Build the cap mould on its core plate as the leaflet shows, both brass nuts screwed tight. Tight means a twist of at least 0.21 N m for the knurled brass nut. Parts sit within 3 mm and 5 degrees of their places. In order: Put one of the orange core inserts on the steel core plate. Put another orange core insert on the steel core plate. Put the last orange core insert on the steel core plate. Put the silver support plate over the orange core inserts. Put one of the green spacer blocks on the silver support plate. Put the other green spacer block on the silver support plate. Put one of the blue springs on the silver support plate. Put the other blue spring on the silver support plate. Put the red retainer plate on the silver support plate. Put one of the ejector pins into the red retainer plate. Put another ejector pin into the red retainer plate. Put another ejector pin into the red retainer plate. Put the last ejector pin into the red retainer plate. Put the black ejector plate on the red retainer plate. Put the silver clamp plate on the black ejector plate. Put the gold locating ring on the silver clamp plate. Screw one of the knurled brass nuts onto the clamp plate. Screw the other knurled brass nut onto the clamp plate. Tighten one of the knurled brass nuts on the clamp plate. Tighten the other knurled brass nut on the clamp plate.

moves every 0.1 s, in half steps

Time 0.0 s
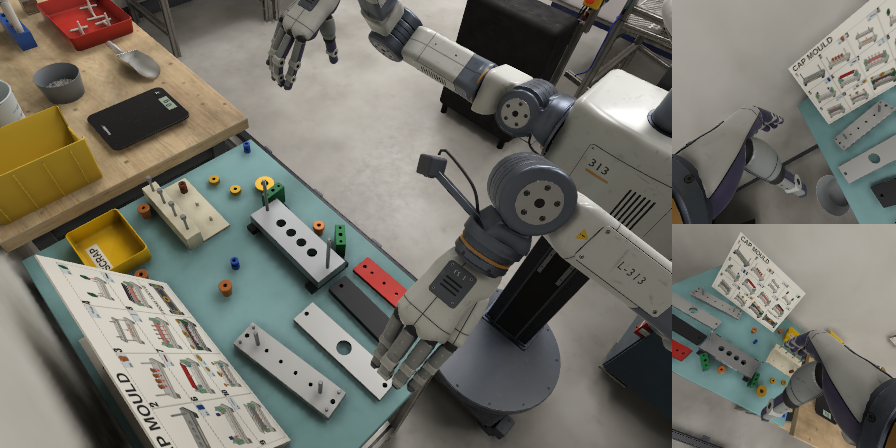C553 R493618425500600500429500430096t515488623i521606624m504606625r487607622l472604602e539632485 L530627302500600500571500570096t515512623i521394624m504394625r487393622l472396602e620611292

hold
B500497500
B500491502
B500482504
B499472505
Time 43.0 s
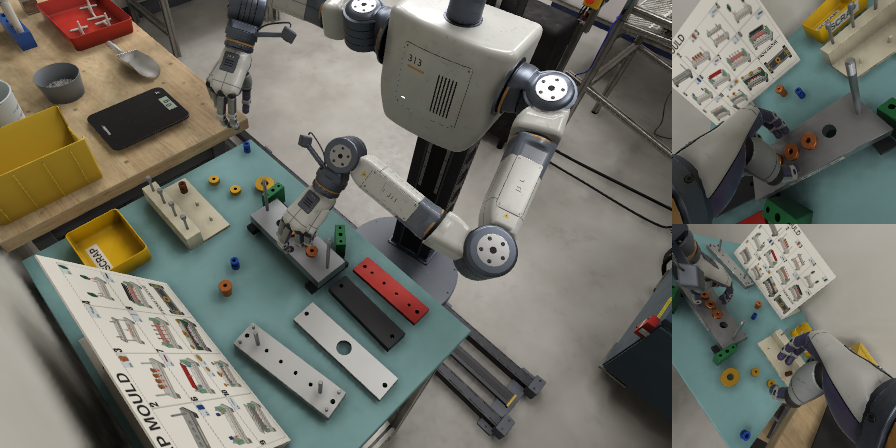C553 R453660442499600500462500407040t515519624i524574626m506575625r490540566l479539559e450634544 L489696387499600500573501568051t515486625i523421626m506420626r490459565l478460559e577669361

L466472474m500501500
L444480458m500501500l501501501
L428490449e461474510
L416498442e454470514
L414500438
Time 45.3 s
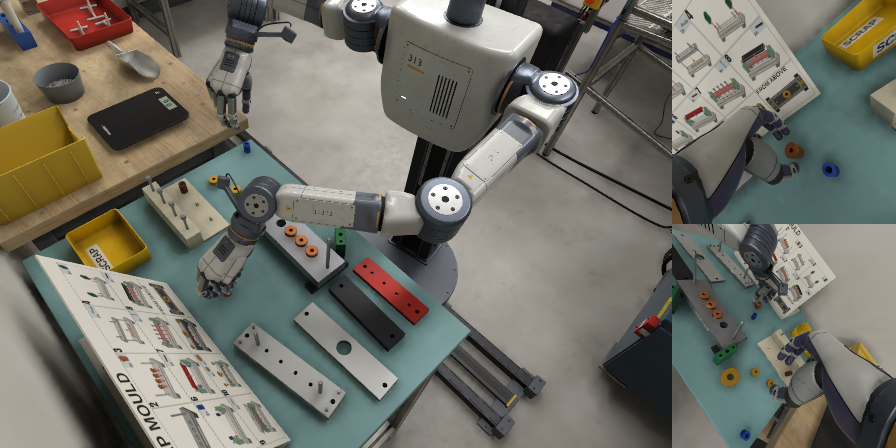C553 R453660442499600500462500407040t515519624i524574626m506575625r490540566l479539559e450634544 L452702361500600500573500568043t515483625i523424626m506425626r490460566l479461560e553652371

L498522500t500496500i500505500m500506500e496502503
Lt500496500i500505500m500506500e498504502
L500502500t500496500i500505500m500506500
Lt500495500i500506500m500506500
Lt500495500i500506500m500506500
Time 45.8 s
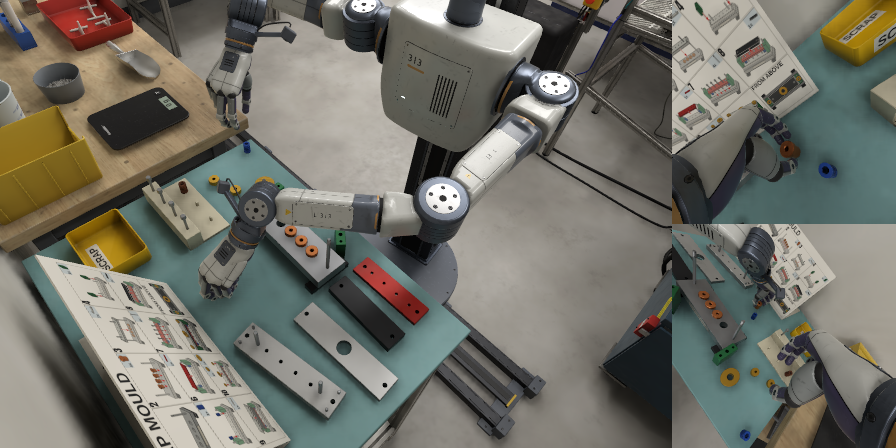C553 R453660442499600500462500407040t515519624i524574626m506575625r490540566l479539559e450634544 L451705361500600500573500569029t515477625i523431626m506434626r490460566l479461560e553652372

Lt500495500i500506500m500506500
Lt500495500i500506500m500503500
Lt500499500i500506500m500500499
Lt500495498i500502499m500504498
Lt501490497i499504498m500506497r500499498l500499498
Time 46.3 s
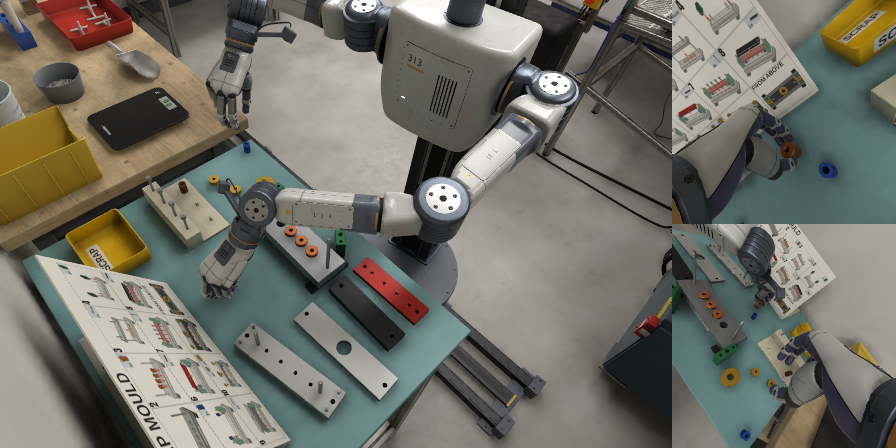C553 R453660442499600500462500407040t515519624i524574626m506575625r490540566l479539559e450634544 L451705361500600500573500569023t515475625i524437626m506436626r490460566l479461560e553652372

L500502500t501488497m500506498r500500497l501500497
Ll501500497
Lr500500497l501500497
Lr500500497
Li499505499r500500497l500500498
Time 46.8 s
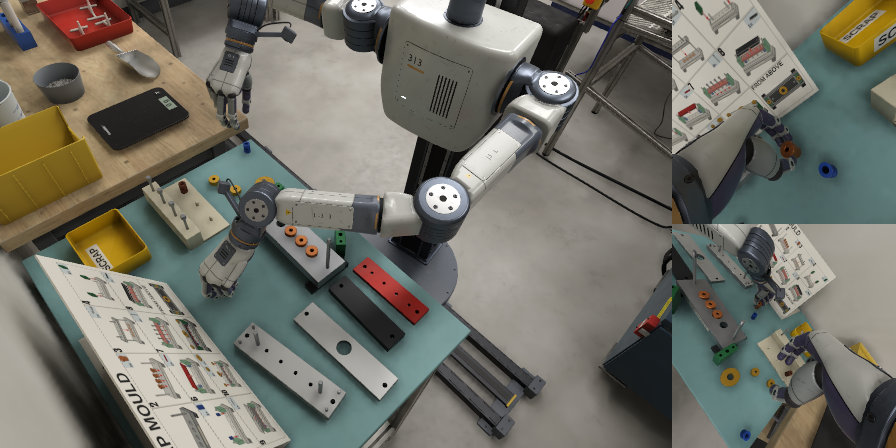C553 R453660442499600500462500407040t515519624i524574626m506575625r490540566l479539559e450634544 L451705361500600500573500569021t515474624i524437625m506438625r490460562l479461556e553652372

Lr500500497l500500498
L500498500t500489497l500500498
L500488500t500488497r500499497l500499498
L500474502l500499498
L506458507m500506498
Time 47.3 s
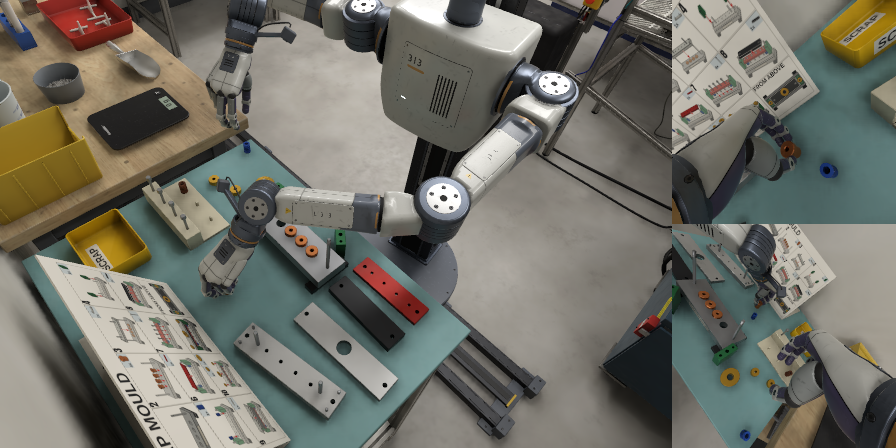C553 R453660442499600500462500407040t515519624i524574626m506575625r490540566l479539559e450634544 L451703361500600500573500569021t515473624i523437626m506437625r491459558l479460552e553651371

L512450518i500506498r499499499l500499499
L525450542t501487497i499507498m500507498l500499499
L540458563r499499499
L551470581r500499499l500499499e527486474
L558484592502500498500t501486497m499507497r500498499
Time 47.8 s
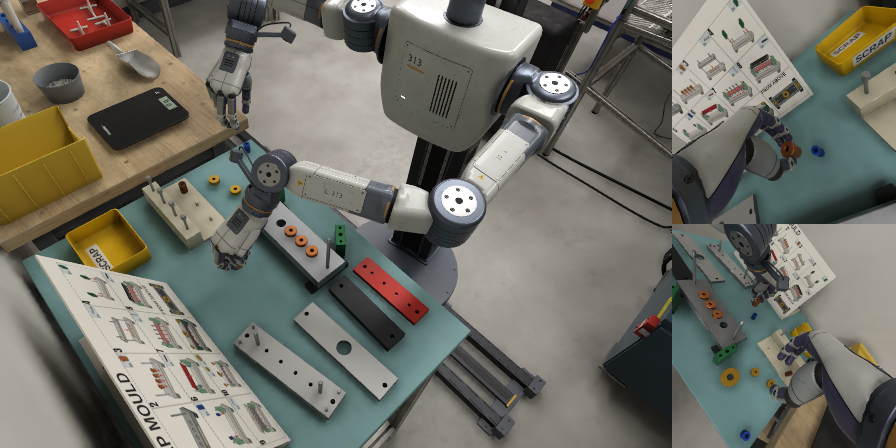C553 R453660442500600500462500407040t515519624i524574626m506575625r490540566l479539559e450635544 L459692372499600500573501569021t516473624i523437626m507438626r490458556l478459551e558647366

L559494598
L559498596
L555500587
L548502574e502502500
L537502560
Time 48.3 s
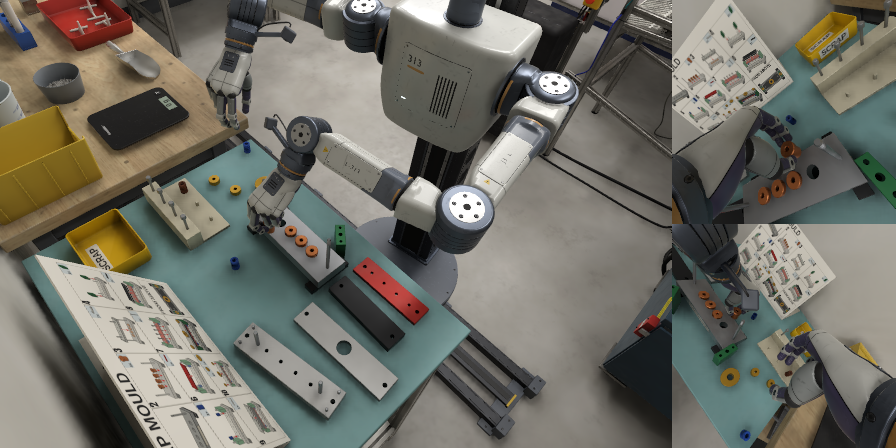C553 R453660442499600500462500407040t515519624i524574626m506575625r490540566l479539559e450635544 L473691394500600500573500569021t516473625i523437626m506438626r490457556l478458551e561649364

L528502545
L516508529
L507514515
hold
Lt499487497
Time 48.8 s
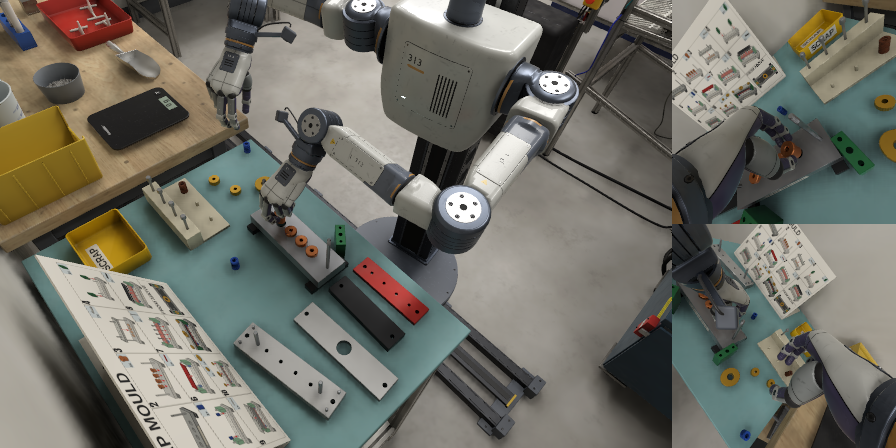C553 R453660442499600500462500407040t515519624i524574626m506575625r490540566l479539559e450634544 L477693401500600500573500569021t516473625i523437626m506438626r490457556l478458551e560650365

L500500500
hold
hold
hold
hold
L500502500496500501500
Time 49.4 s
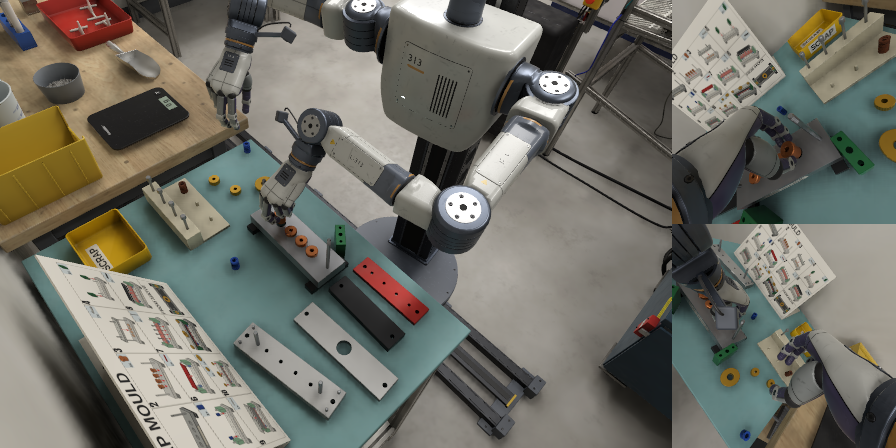C553 R453660442499600500462500407040t515519624i524574626m506575625r490540566l479539559e450634544 L477693401501600500573499569021t515473625i523437626m506438626r490457556l478458551e560650365

L500506500494500499500
L500508500
L500508500
L500508500
L500506500
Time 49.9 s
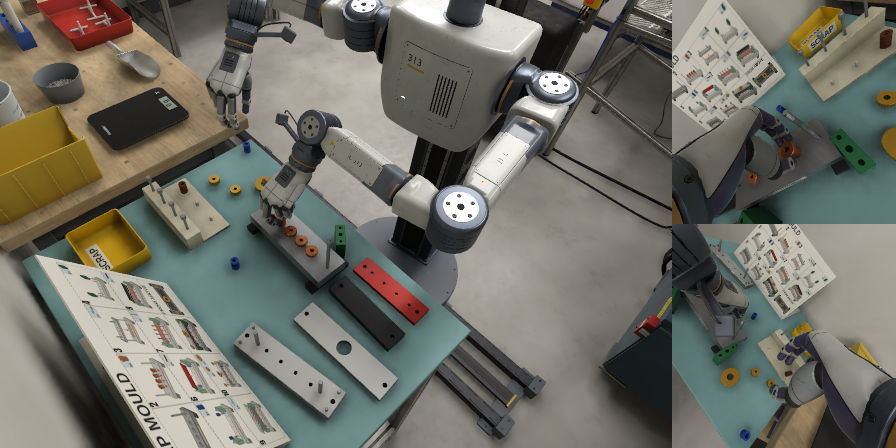C553 R453660442499600500462500407040t515519624i524574626m506575625r490540566l479539559e450634544 L477695401501600498573501569021t515473625i523437626m506438626r490457556l478458551e559651366

L500504500
hold
hold
hold
L500506500
L500512500
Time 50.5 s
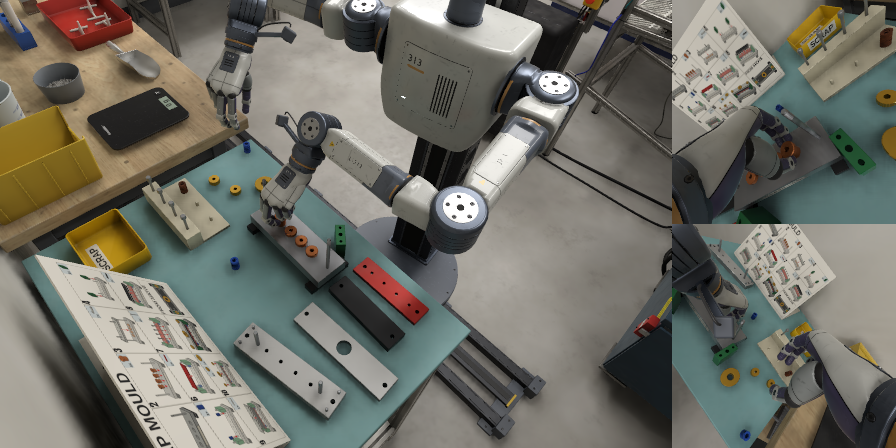C553 R453660442499600500462500407040t515519624i524574626m506575625r490540566l479539559e450634544 L477696401501600498573501569021t515473625i523437626m506438626r490457556l478458551e559651366

L500516500
L500514500
L500512500
L500510500
hold
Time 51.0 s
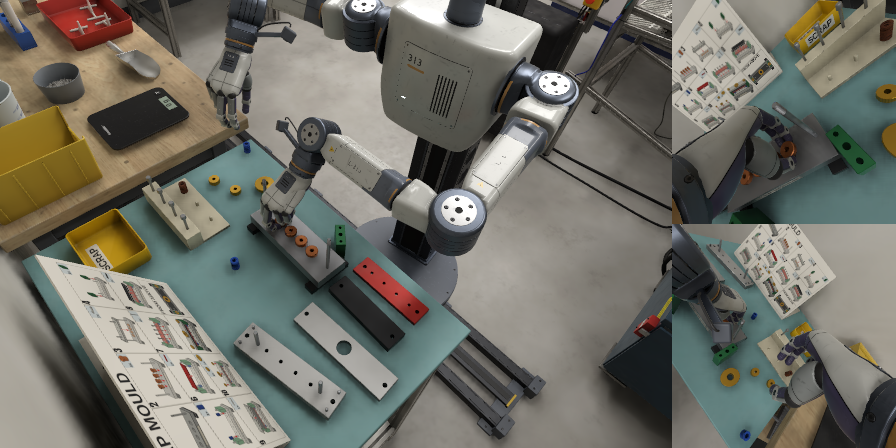C553 R453660442499600500462500407040t515519624i524574626m506575625r490540566l479539559e450634544 L477700401501600498573501569021t515473625i523437626m506438626r490457556l478458551e560653366

hold
hold
Lt500493498i500503499m500503499
Lt501500500i500501500m500501500
Lt500502500i500498500m500498500
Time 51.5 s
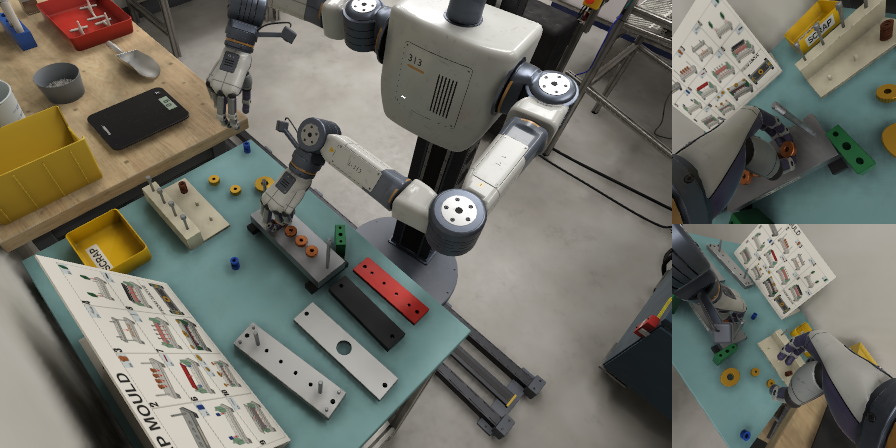C553 R453660442499600500462500407040t515519624i524574626m506575625r490540566l479539559e450634544 L477700401501600498573501569022t515474625i524436626m506437626r490457556l478458551e560653366

Lt500504500i500496500m500496500
Lt500510500i500488500m500488499r500501502l500501501
Lt500524499i500476499m500479499r500503503l501503503
L500502500t500534498i501472499m500474499r500501505l500501504
Lt500531497i499475498r500501503l500501503
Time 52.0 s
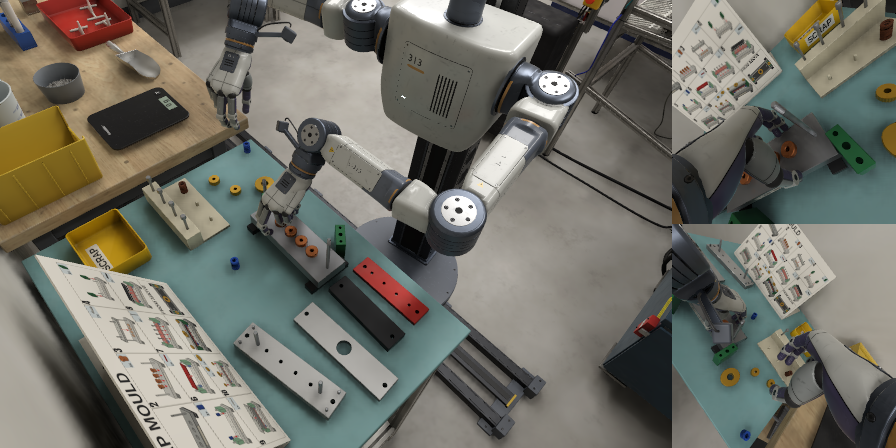C553 R453660442499600500462500407040t515519624i524574626m506575625r490540566l479539559e450634544 L477700401501600498573501569076t515501624i524409625m506412625r490459560l478460554e560653366

Lt500512499i500491500r500499505l501501506
Lt500496500i499500500r500501505
L500492500t500490502i500504501r500501505
L500476498t500492501
L501462487e502472491
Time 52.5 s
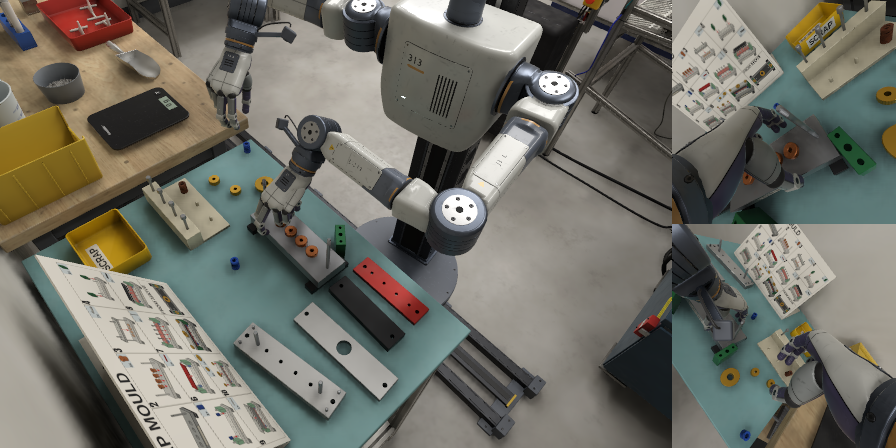C553 R453660442499600500462500407040t515519624i524574626m506575625r490540566l479539559e450634544 L477697401501600498573501569079t515501624i523406625m506407625r490460566l479461559e560652366

L504458469500498500500i500501500
L508462441500496500500
L513474416500494500500
L515486397500494502500
L516494389502492502500
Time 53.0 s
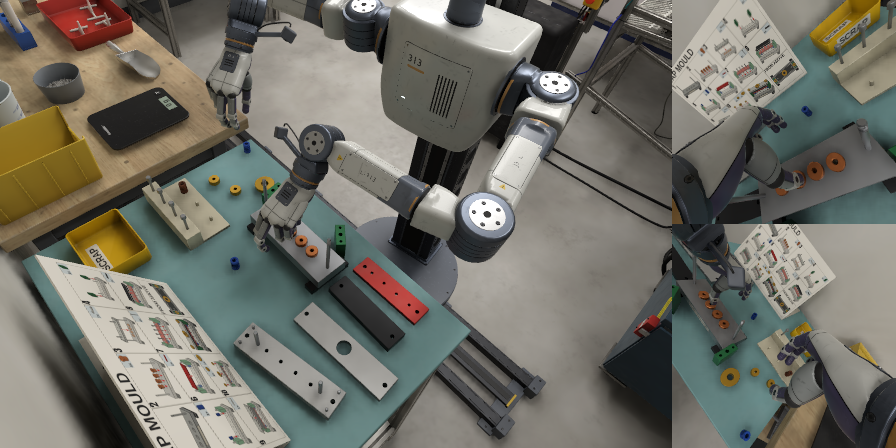C553 R453660442499600500462500407040t515519624i524574626m506575625r490540566l479539559e450634544 L480690382500600498570501572078t515499624i523407625m506407625r490460566l479461559e568647359

L515498387502492500500e553494471
L514500389500492500500e546492476
L514500389500492500500e545490479
L516500389500492500500
L516500389500492502500
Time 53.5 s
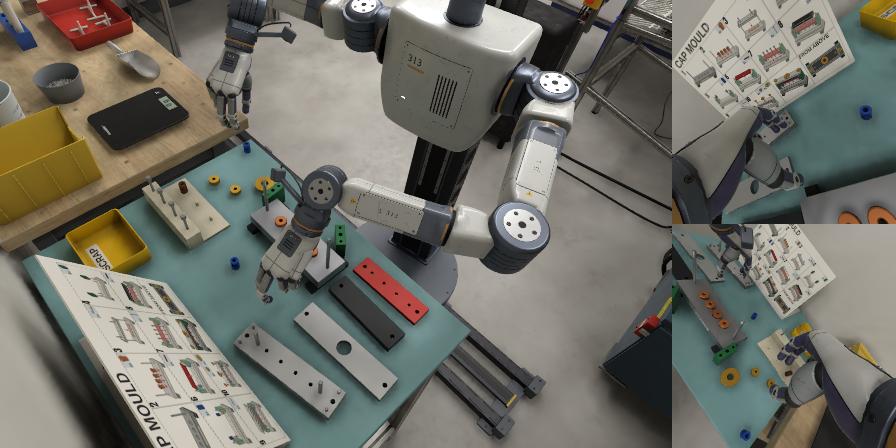C553 R453660442499600500462500407040t515519624i524574626m506575625r490540566l479539559e450634544 L483690353501600499565500576078t515499624i523407625m506407625r490460566l479461559e579646353

L515500387500492502500
L515502387500492502500
L514506391500492500500
L514516399500494500500
L511530416500494500500
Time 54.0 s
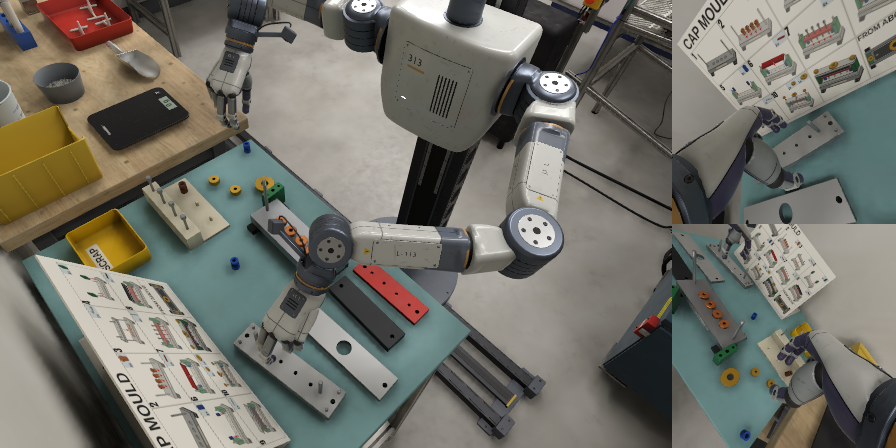C553 R453660442499600500462500407040t515519624i524574626m506575625r490540566l479539559e450634544 L486692326501600500560500580078t515499624i523407625m506407625r490460566l479461559e584647351

L508540441e502512502
L503544467e498512502
L501540485
L502534498
L500524500500498502500
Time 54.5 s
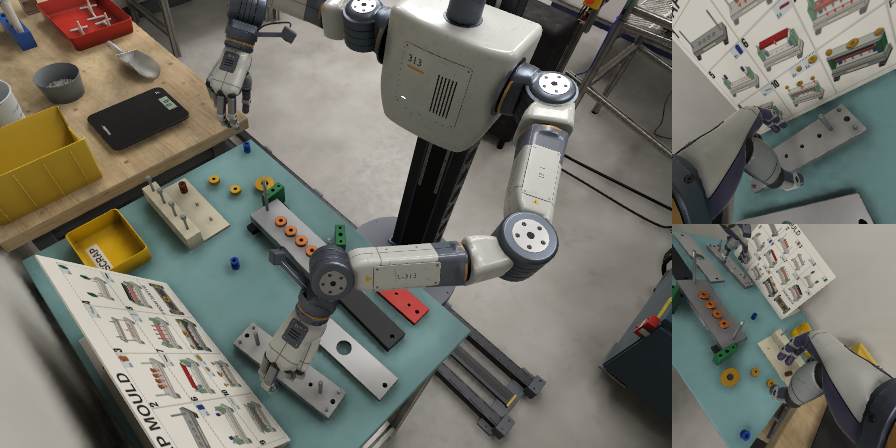C553 R453660442499600500462500407040t515519624i524574626m506575625r490540566l479539559e450635544 L487702319500600500559500581078t515499624i523407625m506407625r490460566l479461559e584650352

hold
L500502500
hold
hold
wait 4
L500512500t500494500i500505500m501505500
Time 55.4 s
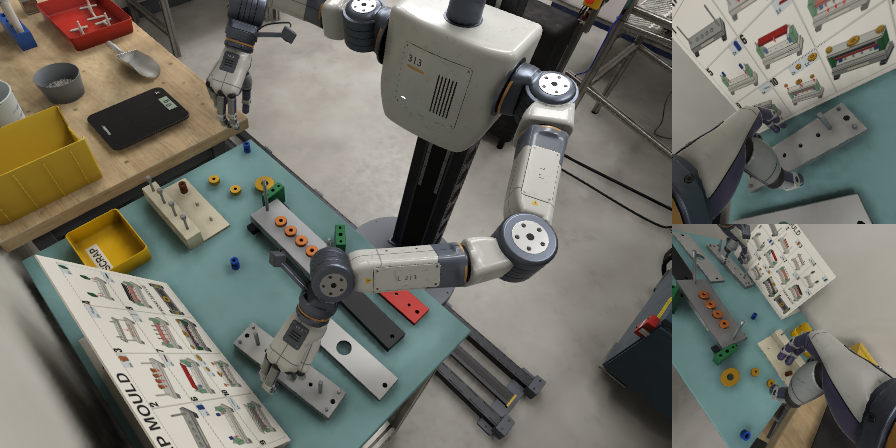C553 R453660442499600500462500407040t515519624i524574626m506575625r490540566l479539559e450635544 L487703319500600500558500581078t515499624i523407625m506407625r490460566l479461559e584651352

L500524500
L500528500t500494500i500505500m500505500
L500524500t500495500i500505500m500505500
L500520500t500495500i500505500m500505500
L500514500t500495500i500505500m500505500
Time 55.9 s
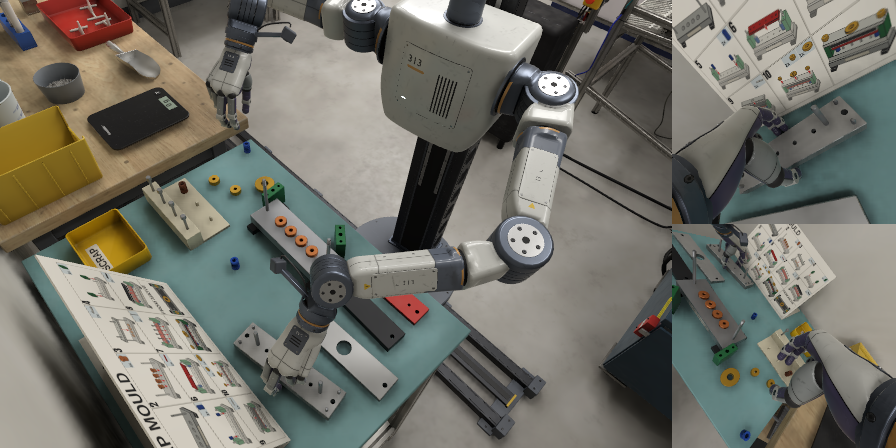C553 R453660442499600500462500407040t515519624i524574626m506575625r490540566l479539559e450635544 L487708319500600500558500582062t515491624i523415625m506414625r490460566l479461559e584654353

L500508500498502500500t500495500i500505500m500505500
Lt500496500i500505500m500505500
Lt500496500i500505500m500505500
Lt499500500i501500500m500500501
Lt500489499i500505499m500504499r500500499l500499499
Lt501478497i499510499m500509498r500500497l500500498
Lt502471494i499515498m499514496l501500497
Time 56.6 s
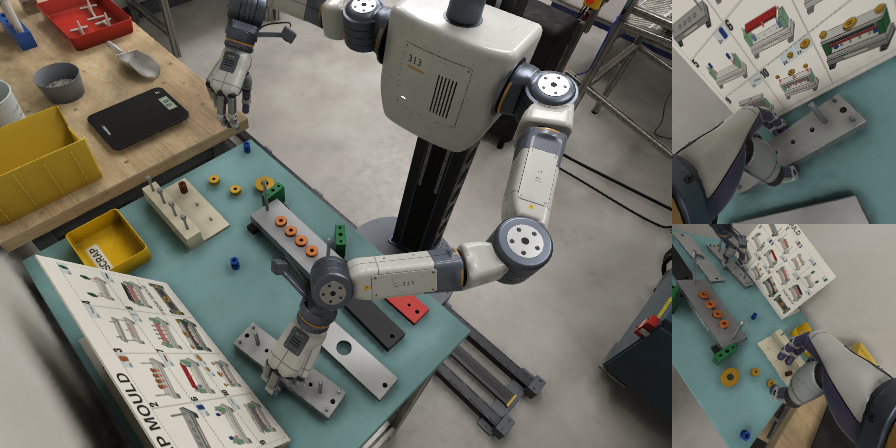C553 R453660442499600500462500407040t515519624i524574626m506575625r490540566l479539559e450635544 L487709319500600500559501581052t515486624i524420625m507419625r490460565l479461558e584655353

Lr500500497l501500497
Lt502471494i499516498m499515497r500500497
Lr500500497l500500498
Lr500500497l500500498
Lt502471493r500500497l500500498
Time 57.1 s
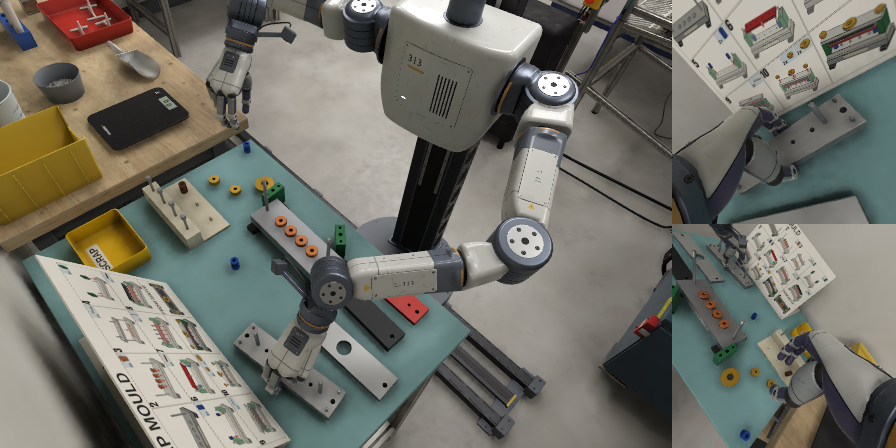C553 R453660442499600500462500407040t515519624i524574626m506575625r490540566l479539559e450635544 L487709319500600500559500581050t515485624i524420625m506420625r490460560l479461555e584655353

hold
Lr500499498l500499498
hold
L500498500
L500486500m500515496r499499499l500499499
L500470500
L498450502500500500500
